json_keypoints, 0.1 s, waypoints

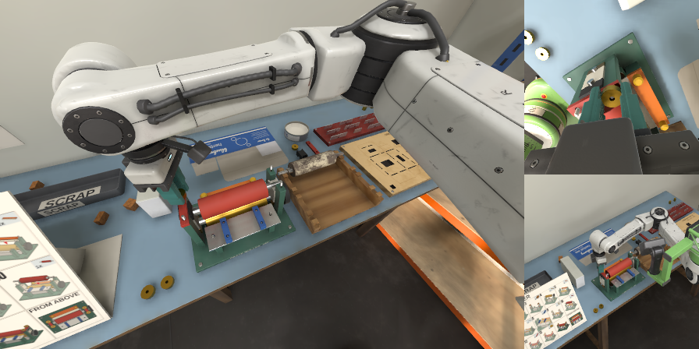R 780 235 160, 0 0 -100, 92 -40 0, 24. Base. Head -25 50. Camera 512 162 473, 58 -27 -76, -43 -91 0
{"arm": {"points": [780.5, 235.7, 279.5, 760.2, 244.0, 159.5, 800.6, 226.5, 159.5]}, "base": [0.0, 0.0, 0.000], "head": [-0.439, 0.870]}

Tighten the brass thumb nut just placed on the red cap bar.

{"arm": {"points": [780.1, 236.0, 280.1, 777.6, 245.3, 160.0, 782.7, 226.0, 160.1]}, "base": [-0.2, 0.1, 0.000], "head": [-0.434, 0.871]}
